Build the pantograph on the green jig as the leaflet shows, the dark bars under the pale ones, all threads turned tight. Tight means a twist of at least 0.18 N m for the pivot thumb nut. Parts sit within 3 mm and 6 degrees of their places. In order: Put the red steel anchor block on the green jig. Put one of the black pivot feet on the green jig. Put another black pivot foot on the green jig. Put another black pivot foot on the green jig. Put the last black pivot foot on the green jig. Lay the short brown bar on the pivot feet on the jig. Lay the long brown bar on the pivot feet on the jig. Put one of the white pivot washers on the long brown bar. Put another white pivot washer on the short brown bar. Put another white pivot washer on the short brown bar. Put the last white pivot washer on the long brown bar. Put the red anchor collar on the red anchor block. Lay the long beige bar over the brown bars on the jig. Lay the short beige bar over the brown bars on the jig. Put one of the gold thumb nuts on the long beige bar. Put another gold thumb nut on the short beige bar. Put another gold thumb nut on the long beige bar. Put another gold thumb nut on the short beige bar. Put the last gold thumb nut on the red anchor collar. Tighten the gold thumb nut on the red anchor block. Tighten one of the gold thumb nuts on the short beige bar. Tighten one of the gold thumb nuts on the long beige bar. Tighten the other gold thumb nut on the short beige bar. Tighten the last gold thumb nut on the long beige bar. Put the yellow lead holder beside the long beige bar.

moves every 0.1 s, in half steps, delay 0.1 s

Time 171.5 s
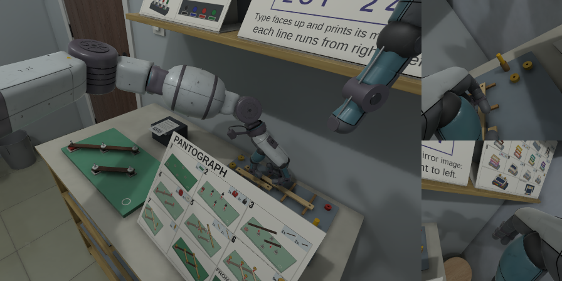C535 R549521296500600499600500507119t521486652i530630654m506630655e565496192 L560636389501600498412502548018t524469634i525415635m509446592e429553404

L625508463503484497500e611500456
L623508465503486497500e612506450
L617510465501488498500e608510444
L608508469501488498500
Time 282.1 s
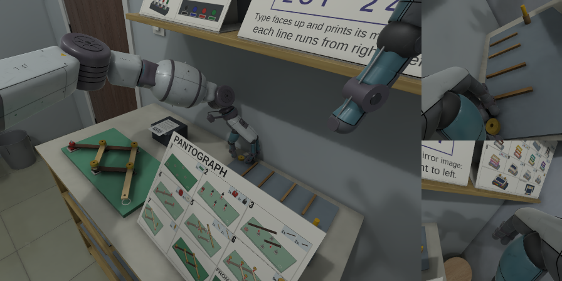C535 R549521296500600500600500507119t521486652i530630654m506630655e565496192 L541645432500600500407500536033t522469653i534416655m509415654e420551406

Li500505500m500504500
Lt500497500i500505500m500504500
Lt500497500i500505500m500504500
Lt500497500i499505500m500504500
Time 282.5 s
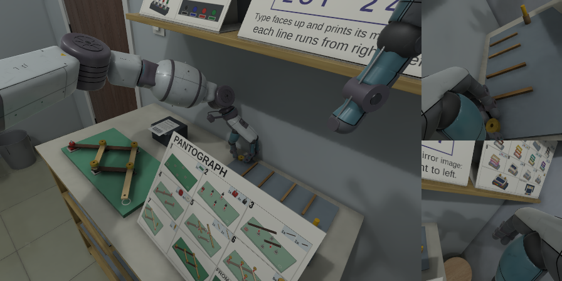C535 R549521296500600500600500507119t521486652i530630654m506630655e565496192 L541645432500600500407500536022t522464653i534423655m509420654e420551406

Lt499497500i499506500m500504500
Lt499501500i500500499m500504500
Lt500498499i500502499m501500500
Lt501493498i499503499m500501499
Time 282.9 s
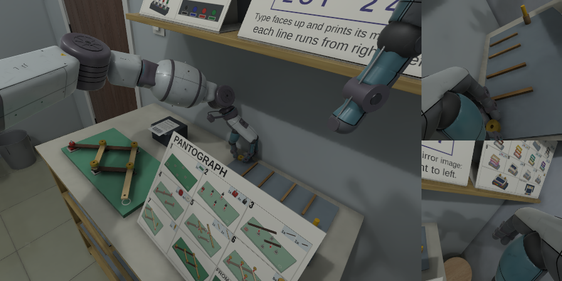C535 R549521296500600500600500507119t521486652i530630654m506630655e565496192 L541644432500600500407500536019t521464653i534425654m509424654e420551406

Lt501491498
hold
Lt501493499i500504499m500502499
Lm500503499
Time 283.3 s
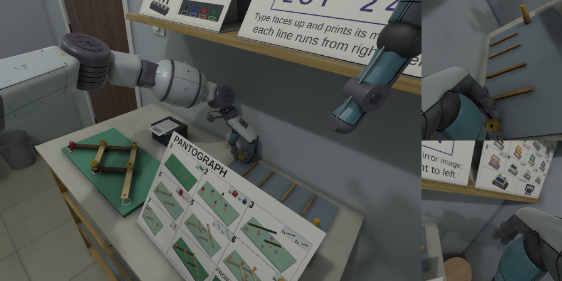C535 R549521296500600500600500507119t521486652i530630654m506630655e565496192 L541644432500600500407500536017t522462653i533425655m509423654e420551406

hold
hold
L498488500
L494474499500498500500
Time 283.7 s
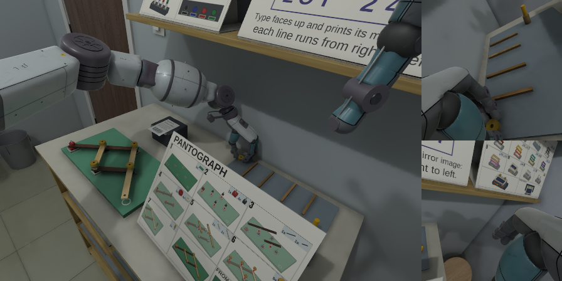C535 R549521296500600500600500507119t521486652i530630654m506630655e565496192 L541644432500600500407500536017t522462653i534426655m509423654e420551406

L470462497500490500500
L441462493500480500500e424450509
L408460491500468500500t501493498i499505499e385442508
L384462486500458500500t501491498m500504499e353462503
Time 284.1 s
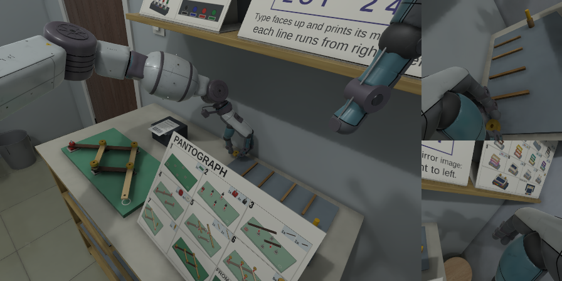C535 R549521296500600500600500507119t521486652i530630654m506630655e565496192 L533637431500600501404500527017t522462653i534425655m509423654e412545408

L371470485498454499500i499506498m500504498e330492494
L371472485498452499500e332512483
L372476486498452500500e340522473
L373476490498450500500t502490497e344530462
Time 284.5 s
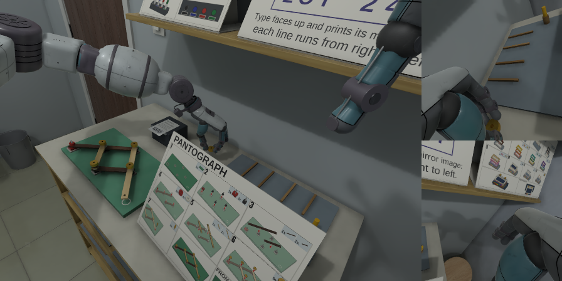C535 R549521296500600500600500507119t521486652i530630654m506630655e565496192 L507631428501600500400501494017t522462653i534426655m509424654e379541406

L371480491498448500500
L369478493500448500500
L370480495500446502500
L368484498499444502500
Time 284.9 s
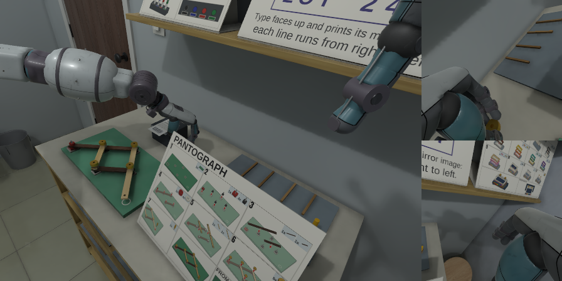C535 R549521296500600500600500507119t521486652i530630654m506630655e565496192 L480627426502600500409502459016t522462653i534426655m509424654e348548397

L369486501499442502500
L369488503500442502500e399540425
L370492505500442502500e411544424
L368496506499440502500e417540423
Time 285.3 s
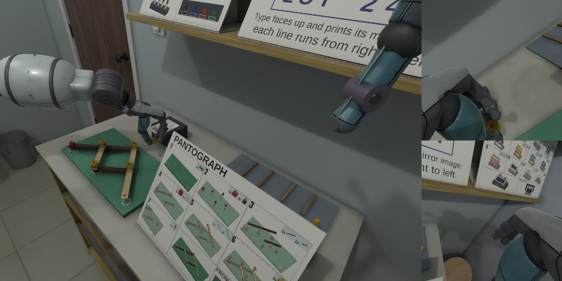C535 R549521296500600500600500507119t521486652i530630654m506630655e565496192 L453623426502600500433502426016t522462653i534426655m509424654e324556382

L366500508499440502500e427538422
L367502512499440502500e435534425
L368504514499442502500e442526427
L367510512499444504500e449524430
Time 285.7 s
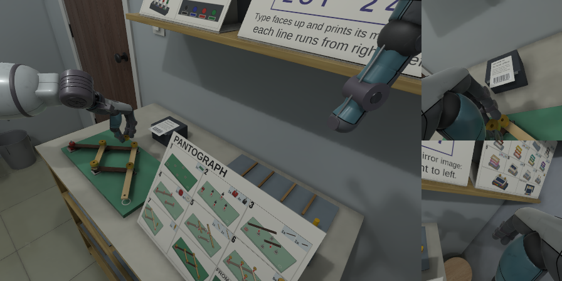C535 R549521296500600500600500507119t521486652i530630654m506630655e565495192 L426623428503600501470502405016t522462653i534426655m509424654e308564365

L368512514499444504500e456526432
L368514516500444502500e462520435
L366518515499446502500e465516436
L368518514499448504500e470512443
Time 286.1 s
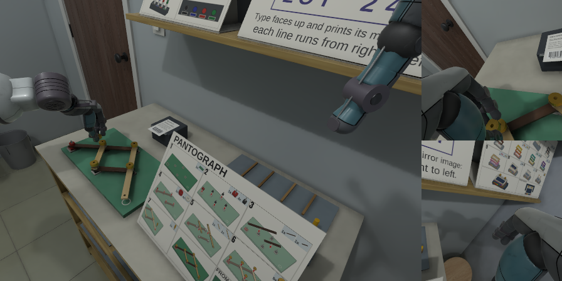C535 R549521296500600500600500507119t521486652i530630654m506630655e565496192 L399625431503600502509502400016t522462653i534426655m509424654e298570350

L374520513499450504500e476516448
L386520512499456502500e481514455
L412516508499466502500e486510466
L438512506499476502500
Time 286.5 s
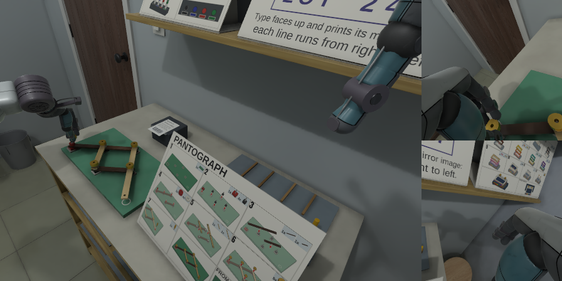C535 R549521296500600500600500507119t521486652i530630654m506630655e565496192 L374629433503600502541501409016t522462653i534426655m509424654e292574337

L470506505
hold
hold
L500500500500500502500
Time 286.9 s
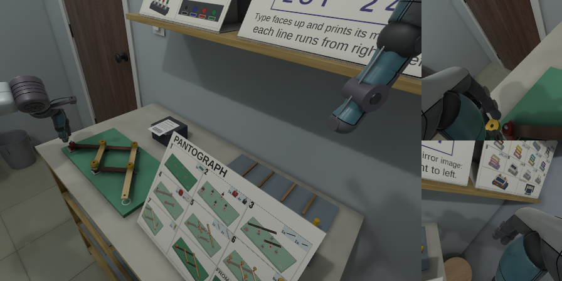C535 R549521296500600500600500507119t521486652i530630654m506630655e565496192 L369630434502600502547501412016t522462653i534426655m509424654e291574334

hold
hold
L505502505
L512504509501500498500
